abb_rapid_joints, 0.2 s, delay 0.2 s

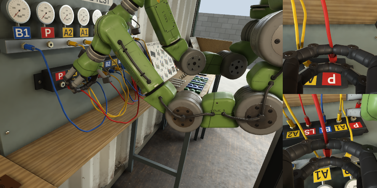R joints -36 42 38 68 103 150 57, 611 117 362, 57 12 -81, 0 99 15, 0, tips 18 -11 130, 18 0 130, -18 5 133, -18 -5 133. L joints 6 2 59 74 140 126 40, 633 232 213, 56 -3 -83, 5 100 0, 0, tips 19 11 131, 18 -3 131, -18 -5 133, -18 5 133. Torso joints 664. Base. Camera 176 708 452, 37 -86 -36, -90 -43 10
T_ROB_R: MoveAbsJ [-36.3,41.6,37.9,68.0,103.3,149.7,57.2], vmax, fine, tool0;
T_ROB_R: g_MoveTo 0.0;
T_ROB_R: Set_thumb [18.0,-10.7,130.5];
T_ROB_R: Set_index [18.4,0.5,129.8];
T_ROB_R: Set_middle [-18.4,5.4,133.4];
T_ROB_R: Set_ring [-18.4,-5.1,132.9];
T_ROB_L: MoveAbsJ [5.5,1.8,59.5,73.6,140.4,125.8,39.8], vmax, fine, tool0;
T_ROB_L: g_MoveTo 0.0;
T_ROB_L: Set_thumb [18.6,10.5,130.6];
T_ROB_L: Set_index [18.4,-2.7,130.8];
T_ROB_L: Set_middle [-18.4,-5.3,133.1];
T_ROB_L: Set_ring [-18.4,4.8,132.7];
Set_torso [663.9];
Set_base [0.0,0.0,0.0];

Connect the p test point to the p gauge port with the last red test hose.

T_ROB_R: MoveAbsJ [-36.1,41.7,37.8,68.1,103.5,149.6,57.2], vmax, fine, tool0;
T_ROB_R: Set_thumb [18.0,-4.6,126.5];
T_ROB_R: Set_index [18.4,-7.5,124.7];
T_ROB_R: Set_middle [-18.4,-9.6,123.4];
T_ROB_R: Set_ring [-18.4,8.9,123.9];
T_ROB_L: MoveAbsJ [5.5,1.6,59.6,73.7,140.3,125.9,39.8], vmax, fine, tool0;
T_ROB_L: g_MoveTo 0.5;
T_ROB_L: Set_thumb [18.6,4.1,127.1];
T_ROB_L: Set_index [18.4,7.3,124.4];
T_ROB_L: Set_middle [-18.4,9.2,123.7];
T_ROB_L: Set_ring [-18.4,-9.3,124.3];
Set_base [0.0,0.1,0.0];
